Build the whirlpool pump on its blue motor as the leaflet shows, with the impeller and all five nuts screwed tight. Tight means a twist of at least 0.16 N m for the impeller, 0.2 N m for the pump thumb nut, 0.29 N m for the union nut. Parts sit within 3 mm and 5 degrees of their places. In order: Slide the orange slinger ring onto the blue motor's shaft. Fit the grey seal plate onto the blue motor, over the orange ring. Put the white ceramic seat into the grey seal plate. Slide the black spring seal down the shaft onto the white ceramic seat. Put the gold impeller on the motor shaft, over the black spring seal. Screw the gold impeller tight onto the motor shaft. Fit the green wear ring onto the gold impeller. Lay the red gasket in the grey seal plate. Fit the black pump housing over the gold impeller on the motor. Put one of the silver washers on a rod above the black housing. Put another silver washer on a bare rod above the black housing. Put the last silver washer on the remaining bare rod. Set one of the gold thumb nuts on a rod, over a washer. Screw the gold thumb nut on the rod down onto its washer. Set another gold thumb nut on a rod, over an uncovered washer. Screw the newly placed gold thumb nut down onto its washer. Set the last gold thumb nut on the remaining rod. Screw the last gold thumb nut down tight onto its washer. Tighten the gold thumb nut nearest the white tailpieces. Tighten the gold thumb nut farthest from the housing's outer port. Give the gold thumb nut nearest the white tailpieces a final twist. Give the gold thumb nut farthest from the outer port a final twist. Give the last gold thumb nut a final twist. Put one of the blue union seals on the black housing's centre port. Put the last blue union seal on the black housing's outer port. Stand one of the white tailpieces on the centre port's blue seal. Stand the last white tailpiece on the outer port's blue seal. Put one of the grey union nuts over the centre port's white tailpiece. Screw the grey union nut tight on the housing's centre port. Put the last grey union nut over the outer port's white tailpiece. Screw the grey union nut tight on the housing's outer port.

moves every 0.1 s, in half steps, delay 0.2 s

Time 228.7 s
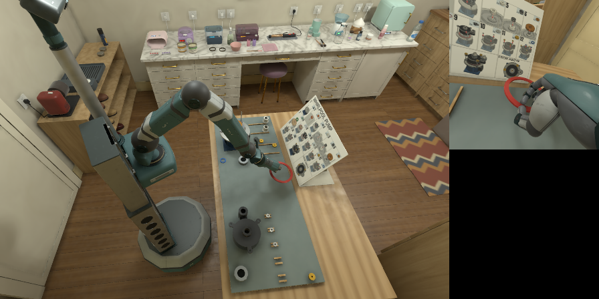C552 R561740416515594531591500458000t518534607i521554609m506545563e477619410

R488498613500480500500
R488500613503480500500
R488506607500480500500
R489514598500482500500
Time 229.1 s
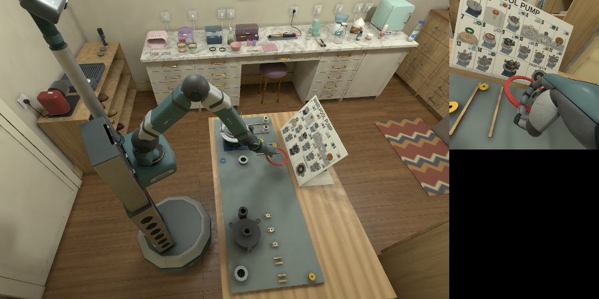C552 R558740440509594533596500473000t518534607i521554609m506545563e476619420

R491524575500486500500
R495532537
R498528510
hold
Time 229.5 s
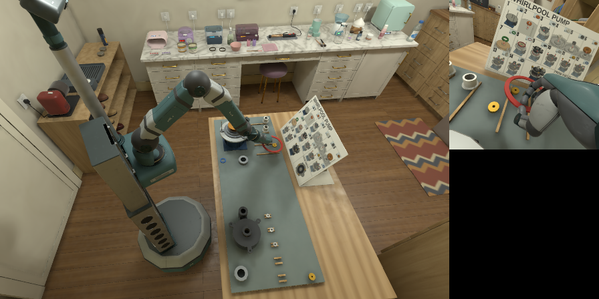C552 R556743460505594533599500486000t518534607i521554609m506545563e477622428

R499502501501500499500
hold
R500500500
hold
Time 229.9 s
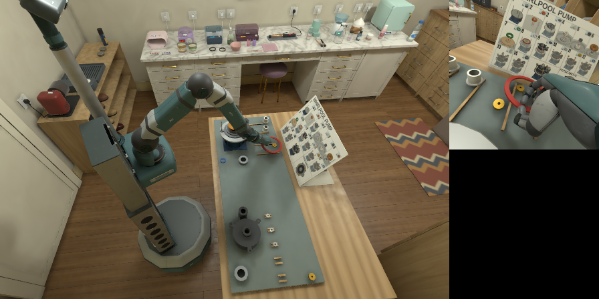C552 R556747461505594534599500487000t518534607i521554609m506545563e479624430

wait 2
R504512496500502500500
R509526492
R509530492500502500500
R505528493
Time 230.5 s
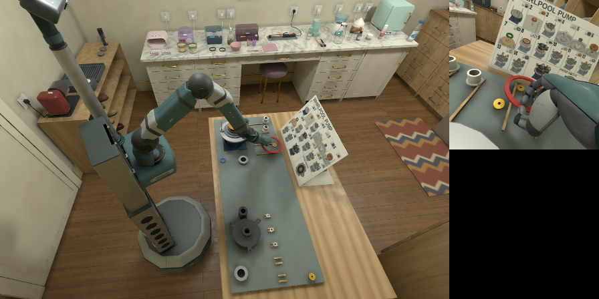C552 R556748461505594534599500486000t518534607i521554609m506545563e479625430

R502524496
R501518499
R500510500
hold
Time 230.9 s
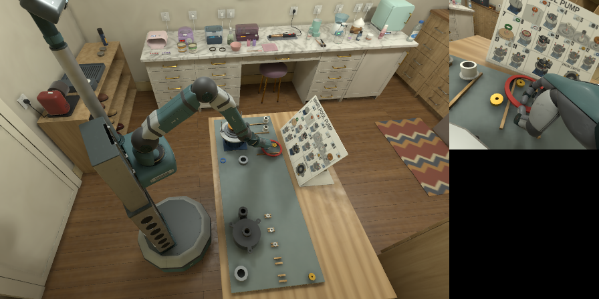C552 R557754459505594534599500486000t518534607i521554608m506545563e483630430

hold
hold
Rt500503499i499494496
Rt500501500i500498499
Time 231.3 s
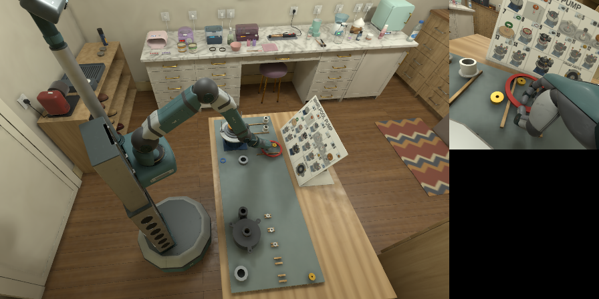C552 R557755459505594534599500486000t518534607i521554608m506545563e483631430

Rt500499500i500501500
Rt501496501i502503500
Rt500494501i500506500
Rt499493499i499511500m500499505
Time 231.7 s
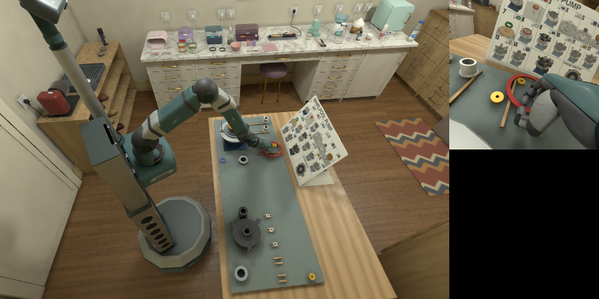C552 R557755459505594534599500486001t518533607i520554608m506545563e483631430

Rt499498499i498509500m500500506
Rm500500507
Ri498502500m500500506
Rm500499505
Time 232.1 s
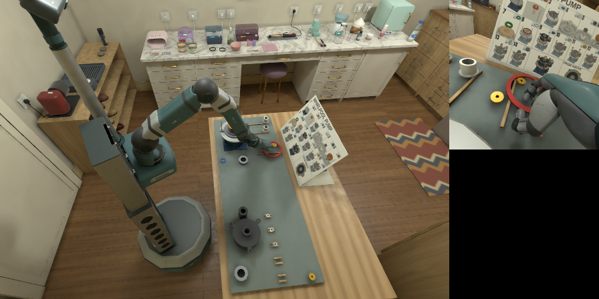C552 R557755459505594534599500486012t517527607i520564608m506544567e483631430

hold
Rm500500502
hold
R500498500
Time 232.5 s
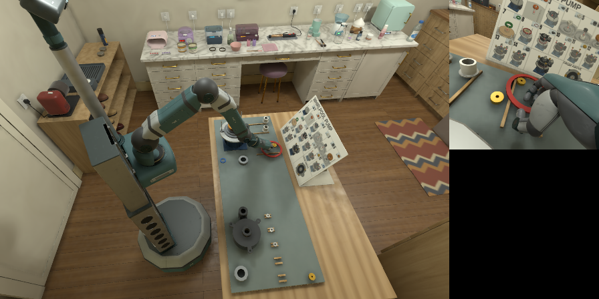C552 R557755459505594534599500486012t517528607i518566608m506543573e483631430

R500482500
R500470500
R500476500
hold
hold
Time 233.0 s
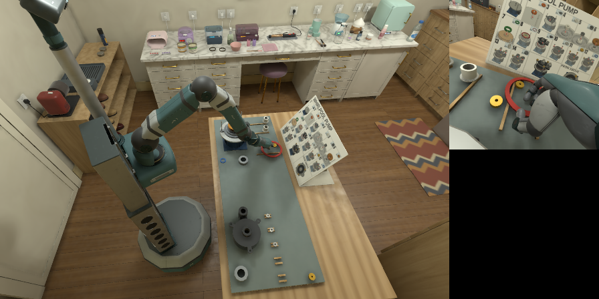C552 R557751459505594534599499486012t517528607i518566608m506543574e482628430

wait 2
Rt500496505i499508504m500501505
Rt500478514i498529508m498512524
Rt500455512i501543506m497546540
Rt498446497i504550496m498577529
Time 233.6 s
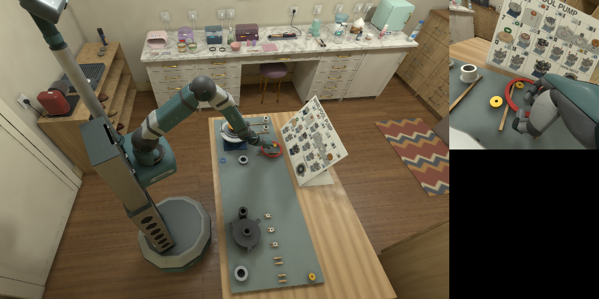C552 R557751459505594534599500486013t517527608i517567609m506544575e481628430

Rt496458488i505536491m500574508
Rt497478486i503521491
Rt500492492
Rt501497496
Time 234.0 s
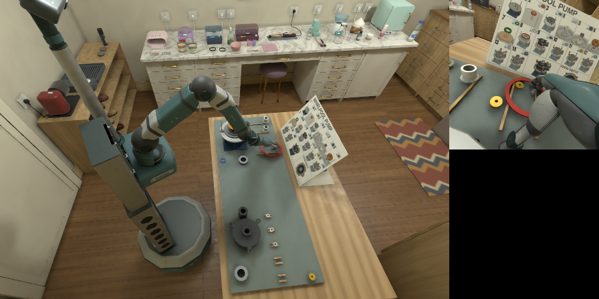C552 R557751460505594534599500486096t516472615i520622611m504613615e481628430

R501498499t501502503i500495504m500496504
R509496498493494501500t500507506i500494505m500496504
R519494497487486501500m500496504
R526492496482480500500t500504503i501496504m500495504
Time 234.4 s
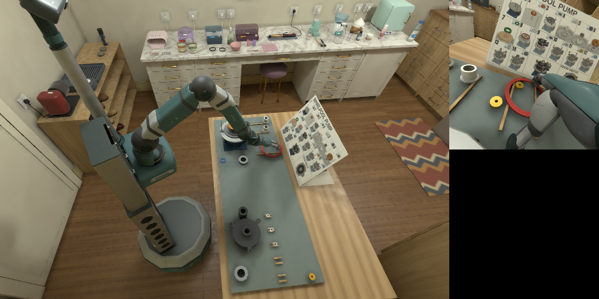C552 R557751459505594534599500486096t515465607i521629608m504629609e481628429

R530490495479476500500i501496503m500495504
R532490493477474499500t500501501i500496503
R532490493476472497500t500502501
R530490495478472496500t500501501i500501500
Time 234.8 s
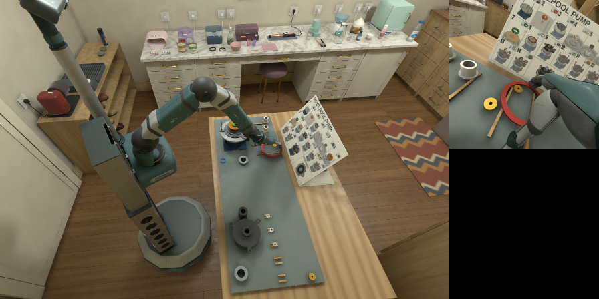C552 R562749458501598522600499500096t515471613i521622614m504622615e482628429

R527490495480476496500i500498501m500498501
R520492496486482496500i500499500m500500501
R513496497490488498500t500501500i500497501m500499500
R507498499496494498500i500501500m500501500
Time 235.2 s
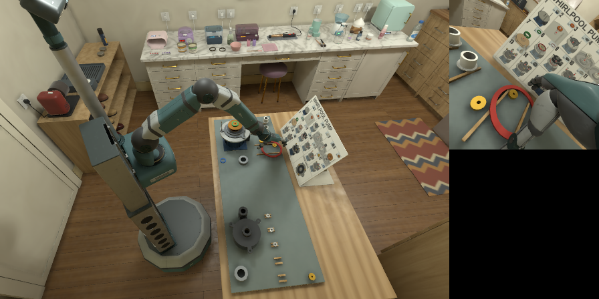C552 R569747456501600505598498520096t515473615i521621615m504620616e483630429

R503500500499498499500i500501500
hold
hold
hold
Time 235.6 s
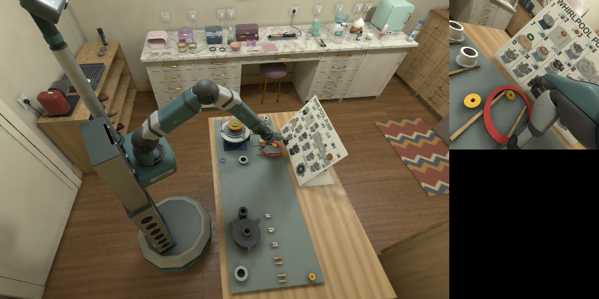C552 R571746456502600501597498526096t516474615i521620615m504621617e484631429

R497512505500498500500
R495524512
R495526512500498500500
R498524507
R499520501
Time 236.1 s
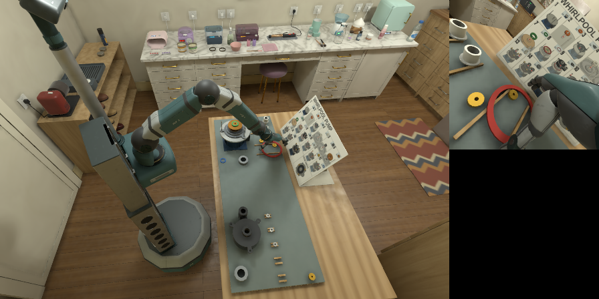C552 R570749457502600501596498527096t516474615i521620615m504621617e485632430

R500516500
hold
R500504500
hold
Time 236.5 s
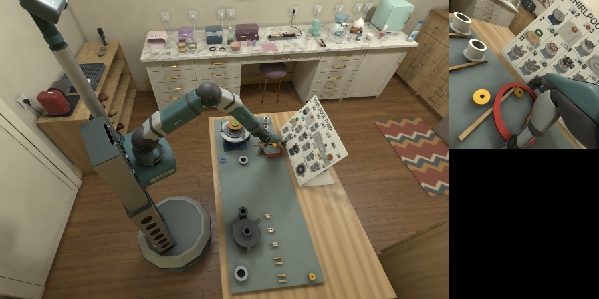C552 R570754458502600501596498527096t516474615i521620615m504621617e486635430

hold
Rt500502502i500495504m500494504
Rt500505503
Ri500494504m500494504
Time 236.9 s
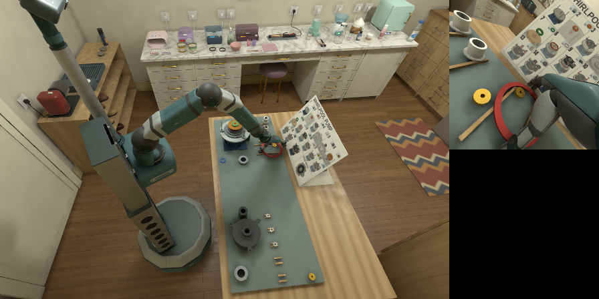C552 R570754458502600501596498527096t516474615i521620615m504621617e486636431

Ri500493504m500494503
Ri500493504m500494503
Rt500499500i500498501m500499500
Rt500503501i500497501m500499500
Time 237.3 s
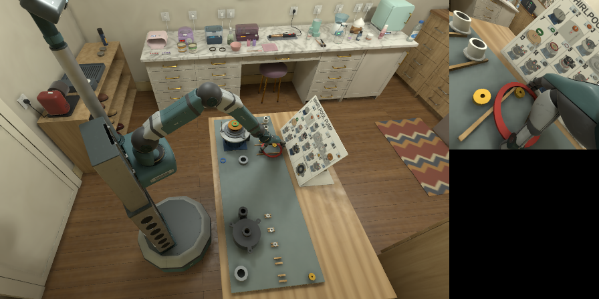C552 R570754458502600501596498527096t516478617i521614620m504614622e486636431

Rt500507502i500495501m500498499
Rt500506502
Rt499507503i500492503m500495502
hold
Rm500494502
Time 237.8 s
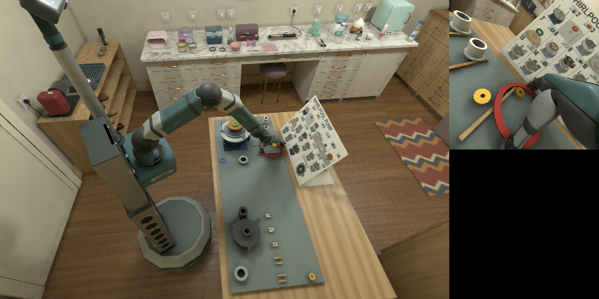C552 R570754458502600501596498527096t516480618i521613620m504613621e486636431

Rm500495501
R500500500
R499494501
R499488501
R500482500
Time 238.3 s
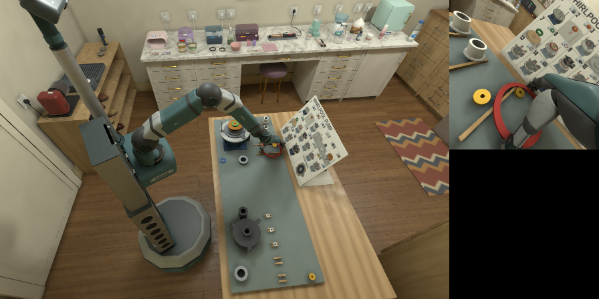C552 R570754458502600501596498527096t515479618i521612621m504613622e486635430

R501478499
R501464499
R500448500
R500426500
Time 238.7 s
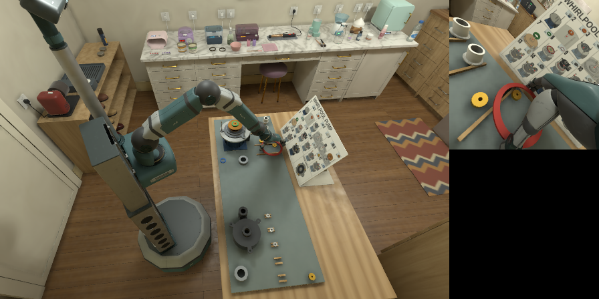C552 R570750458502600501596498527096t515479618i521612621m504613622e485633430

R499408501
R497398500
R496398501
R486400505499498501500
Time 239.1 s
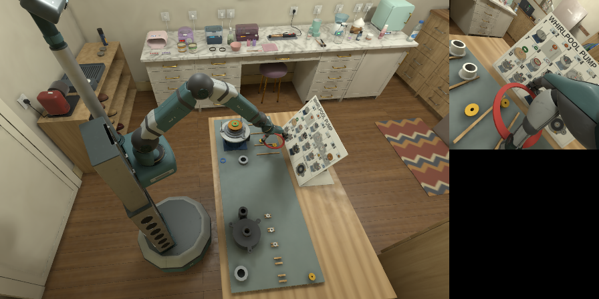C552 R570732458502600501596498527096t515479618i521612621m504613622e479624428

R468406509500496500500t501507502i499493503
R445422517500494500500
R425440524500492500500
R412462527500490503500
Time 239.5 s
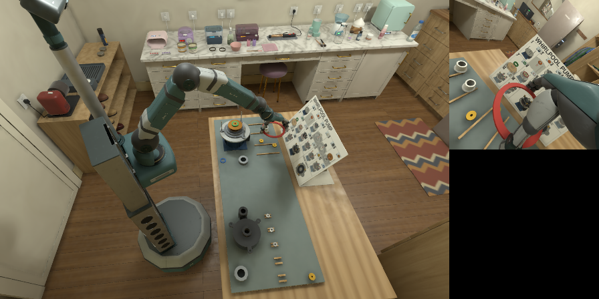C552 R565711459503600501596497529096t516480619i521613621m504613622e468613426

R403480530500488503500t498506502
R400488532500488503500
R399492534501486501500
R399494534500484500500
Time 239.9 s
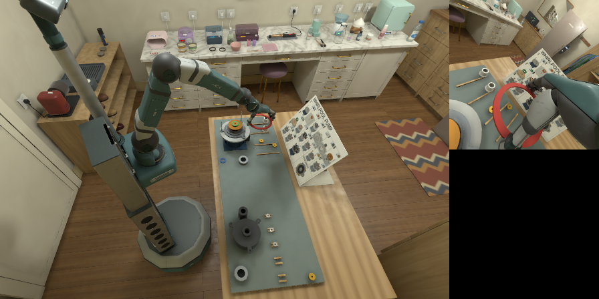C552 R545704465502600501593498536096t517480619i521613621m504613622e452603424

R400496532499484501500
R406504530500486503500
R420514528500488503500
R452524518500492503500
